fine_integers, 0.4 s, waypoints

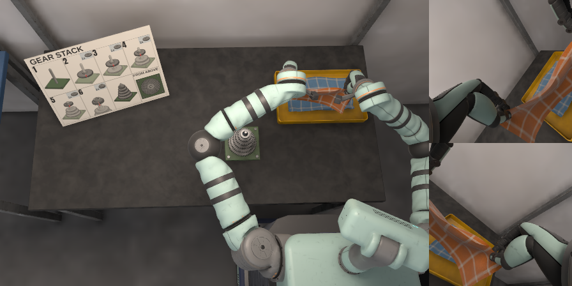R 568 -100 276, 2 0 -100, 98 -18 2, 0, tips 14 29 104, 17 42 104, 3 40 105. L 602 92 276, 2 0 -100, -99 17 -2, 0, tips 12 -28 104, 18 -38 104, 4 -38 104. Base. Camera 84 355 1399, 27 -2 -96, -2 -100 2
56792,-9987,27593,23978,20052,240,0,1392,2945,10377,1705,4180,10450,327,4045,10475,60179,9161,27646,-20155,23905,-224,0,1241,-2783,10375,1758,-3790,10400,422,-3751,10430,0,0,0

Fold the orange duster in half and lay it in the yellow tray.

56714,-9912,27654,23961,20037,228,0,1463,4421,9847,1646,3340,10075,397,3577,10211,60100,9232,27692,-20159,23914,-260,0,1403,-4231,9875,1621,-2852,9908,422,-3367,10233,204,-1547,-36
